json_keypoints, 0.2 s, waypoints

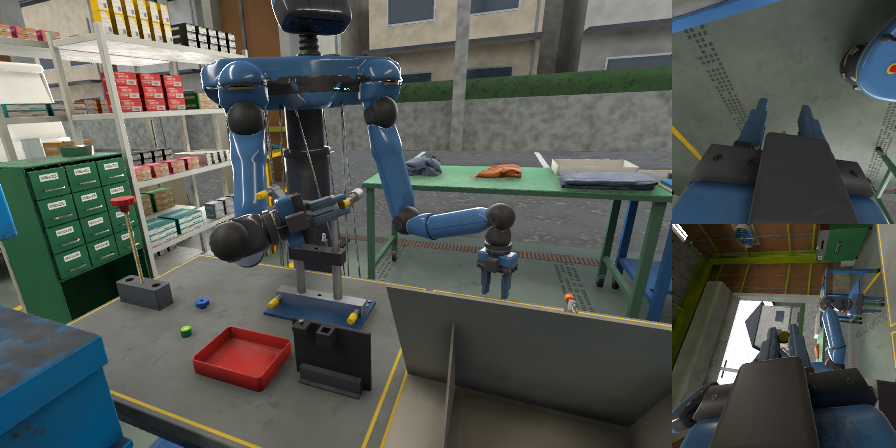R 567 -83 1042, 2 98 20, 17 20 -97, 16. L 471 397 701, 3 2 -100, -89 -46 -3, 44. Base. Camera 1229 -287 1231, -91 26 -31, 29 96 -4
{"right": {"points": [565.0, -200.4, 1017.9, 564.1, -86.5, 1059.8, 570.1, -79.4, 1025.1]}, "left": {"points": [467.6, 395.5, 821.1, 442.7, 382.7, 700.1, 499.4, 412.0, 702.2]}, "base": [0.0, 0.0, 0.000]}

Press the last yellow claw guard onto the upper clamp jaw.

{"right": {"points": [561.0, -196.3, 1016.7, 560.9, -81.1, 1051.7, 563.9, -76.9, 1032.3]}, "left": {"points": [467.5, 395.5, 821.1, 442.6, 382.7, 700.1, 499.3, 412.0, 702.2]}}
